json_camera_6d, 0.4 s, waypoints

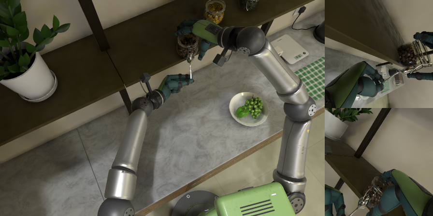R 93 -219 770, -34 16 93, -68 -73 -12, 96, tips 15 -12 123, 21 105 124, 4 106 125, -12 107 122, -27 101 104. L 103 -107 842, 98 -18 9, 17 57 -80, 0, tips 15 -39 124, 24 -52 126, 5 -53 124, -10 -43 56, -22 -42 51. Camera 2173, -5 -43 -90
{"right": {"position": [0.093, -0.219, 0.770], "rotation": [-0.655, 0.668, -0.354, -0.676, -0.727, -0.122], "gripper": 0.096, "thumb": [0.015, -0.012, 0.123], "index": [0.021, 0.105, 0.124], "middle": [0.004, 0.106, 0.125], "ring": [-0.012, 0.107, 0.122], "little": [-0.027, 0.101, 0.104]}, "left": {"position": [0.103, -0.107, 0.842], "rotation": [-0.092, -0.802, -0.591, 0.172, 0.572, -0.802], "gripper": 0.000, "thumb": [0.015, -0.039, 0.124], "index": [0.024, -0.052, 0.126], "middle": [0.005, -0.053, 0.124], "ring": [-0.010, -0.043, 0.056], "little": [-0.022, -0.042, 0.051]}}

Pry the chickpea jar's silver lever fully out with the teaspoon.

{"right": {"position": [0.107, -0.219, 0.747], "rotation": [-0.638, 0.687, -0.348, -0.693, -0.709, -0.129], "gripper": 0.096, "thumb": [0.015, -0.012, 0.123], "index": [0.021, 0.106, 0.125], "middle": [0.004, 0.106, 0.125], "ring": [-0.012, 0.106, 0.122], "little": [-0.028, 0.104, 0.103]}, "left": {"position": [0.103, -0.106, 0.842], "rotation": [-0.091, -0.801, -0.592, 0.173, 0.572, -0.802], "gripper": 0.000, "thumb": [0.018, -0.056, 0.118], "index": [0.023, -0.045, 0.124], "middle": [0.005, -0.043, 0.118], "ring": [-0.010, -0.043, 0.055], "little": [-0.021, -0.041, 0.051]}}
